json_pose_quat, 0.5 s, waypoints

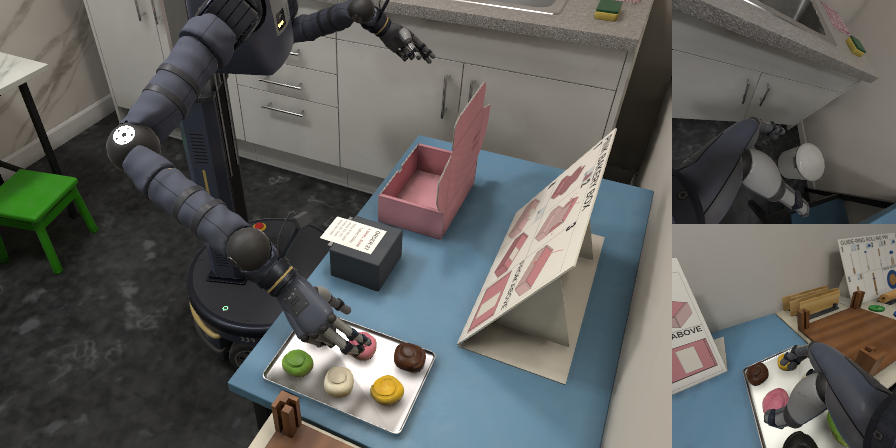R 399 -697 84, 61 30 -73, 47 -88 4, 70, tips 15 4 125, 24 89 126, 6 89 125, -10 40 66, -21 39 60. L 454 275 133, 73 -46 -50, -26 -87 42, 96, tips 15 12 123, 24 -105 124, 6 -106 125, -10 -40 66, -22 -39 60. Base. Camera 515 -1378 890, -15 75 -64, 98 17 -3
{"right": {"position": [0.399, -0.697, 0.084], "rotation": [0.072, -0.901, -0.232, -0.358], "gripper": 0.070, "thumb": [0.015, 0.004, 0.125], "index": [0.024, 0.089, 0.126], "middle": [0.006, 0.089, 0.125], "ring": [-0.010, 0.040, 0.066], "little": [-0.021, 0.039, 0.060]}, "left": {"position": [0.454, 0.275, 0.133], "rotation": [0.253, 0.867, -0.023, 0.429], "gripper": 0.096, "thumb": [0.015, 0.012, 0.123], "index": [0.024, -0.105, 0.124], "middle": [0.006, -0.106, 0.125], "ring": [-0.010, -0.040, 0.066], "little": [-0.022, -0.039, 0.060]}, "base": [0.000, 0.000, 0.000]}

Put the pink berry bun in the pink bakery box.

{"right": {"position": [0.401, -0.696, 0.072], "rotation": [0.072, -0.900, -0.235, -0.360], "index": [0.024, 0.088, 0.126], "ring": [-0.010, 0.040, 0.067]}, "left": {"position": [0.454, 0.276, 0.133], "index": [0.024, -0.106, 0.124], "middle": [0.005, -0.106, 0.125], "little": [-0.021, -0.039, 0.061]}}
